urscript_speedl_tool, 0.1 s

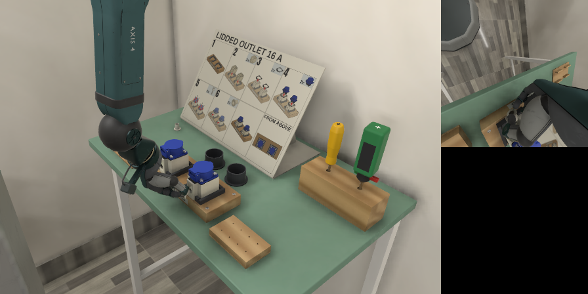R -79 560 677, 79 62 5, -51 60 61, 7, tips 18 30 107, 18 62 109, 6 44 70. Base. Camera 608, 0 54 84, 100 -1 0

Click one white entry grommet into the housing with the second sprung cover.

speedl(in_tool([-0.007, 0.007, 0.015, 0.04, 0.00, -0.13]), a=5)
rq_move(241)
set_thumb([0.000, 0.000, 0.000])
set_index([0.000, 0.000, 0.000])
set_middle([0.000, 0.000, 0.000])
set_base([0.000, 0.000, 0.00])
